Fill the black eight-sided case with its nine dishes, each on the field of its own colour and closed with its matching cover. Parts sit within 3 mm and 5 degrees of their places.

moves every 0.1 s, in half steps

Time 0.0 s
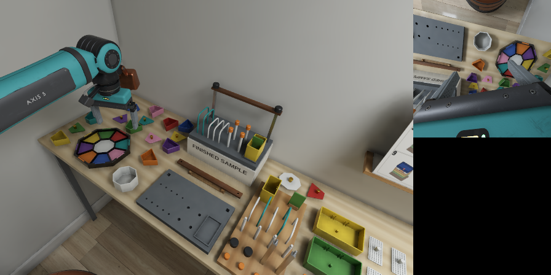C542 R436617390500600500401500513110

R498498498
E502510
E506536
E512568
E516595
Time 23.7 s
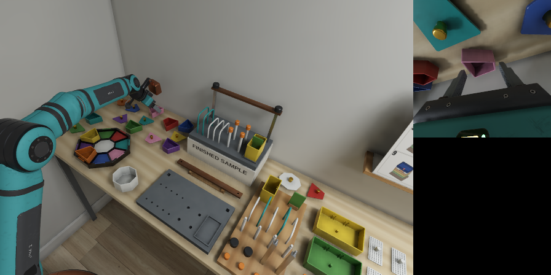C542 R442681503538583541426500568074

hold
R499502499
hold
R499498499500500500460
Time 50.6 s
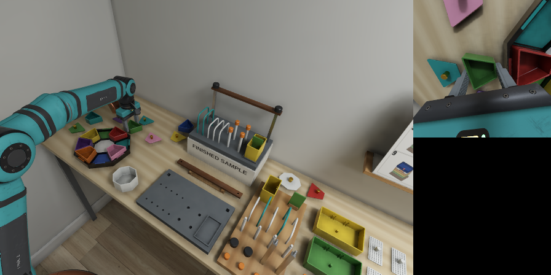C542 R419684464500600500448500415058

R499486498
R498470497
R490440492500492500500
R477416486500482500500
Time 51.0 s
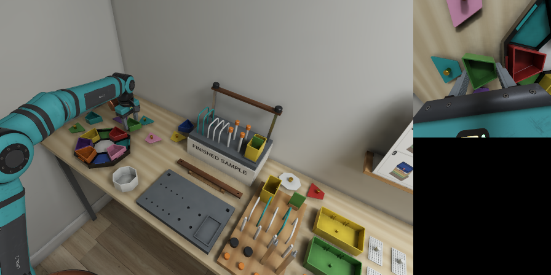C542 R418678464500600500450500413058

R452412470500462500500
R427426456500446500500
R409454444500430500500
R400476439500422500500
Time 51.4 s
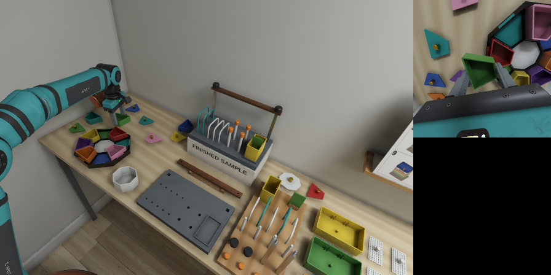C542 R406667456501600500481500402058

R404492440500424500500
R414500447500434500500
R437508461500452500500
R462516477500470502500
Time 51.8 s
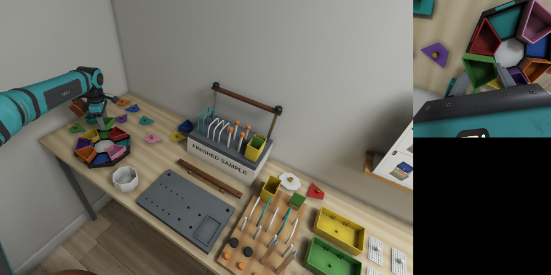C542 R393668448501600501517500401058

R482512487
hold
hold
R500498498500500500500
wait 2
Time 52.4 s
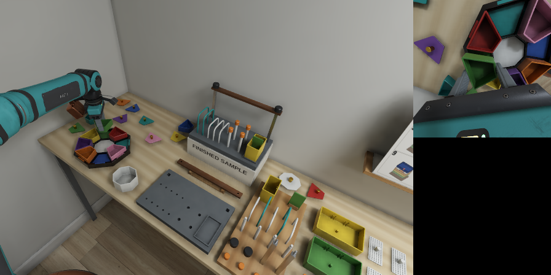C542 R391670447500600500521500402058

hold
R502506500500500498500
R502514500
R502526500
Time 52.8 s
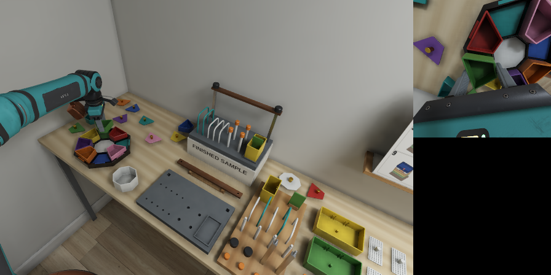C542 R391671448501600500521500402058

R500530498
R501532496
R500530498
R500526498
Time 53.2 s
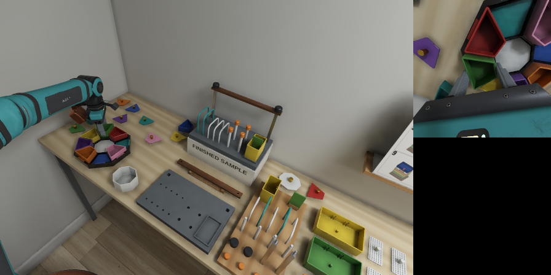C542 R391677448501600500521500402058

R500522498
R500516498
R500512498
R500508498
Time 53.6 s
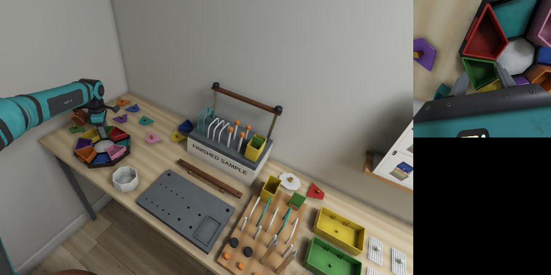C542 R391680448501600500521500402058

R500504498
hold
hold
R500502498500500500513
hold
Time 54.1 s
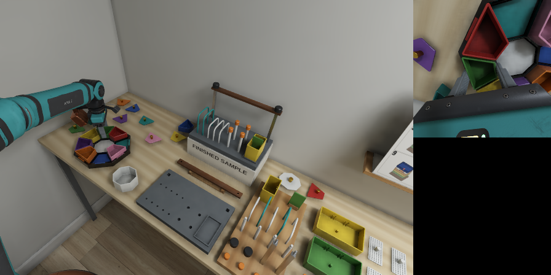C542 R392681448501600500521500402061

hold
hold
R498490498
R498478498
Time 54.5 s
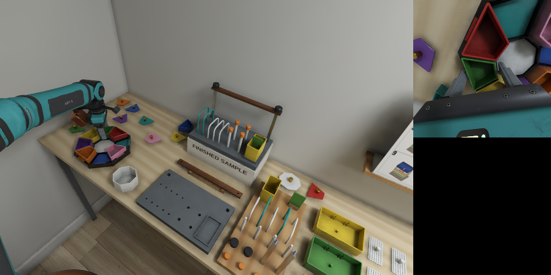C542 R392681448501600500521500402071

R495460503500504502500
R490444510499508504500
R474446525498520512500
R455462544498534520500
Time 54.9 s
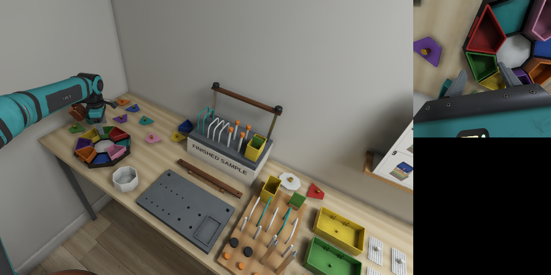C542 R390673449498600500516500401071

R437482561499548530500
R426494574500558534500
R419494581505562538503
R419494587508564540500
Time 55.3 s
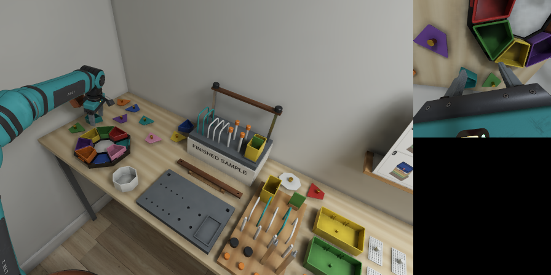C542 R378671461481598503485500401074

R421494583512560537500
R429496577513556534500
R443502562511544526500
R463510540510530518500
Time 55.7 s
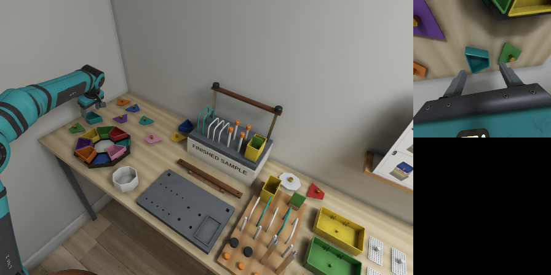C542 R366671475465592518454499411074

R482514521507516510500
hold
hold
R500498500
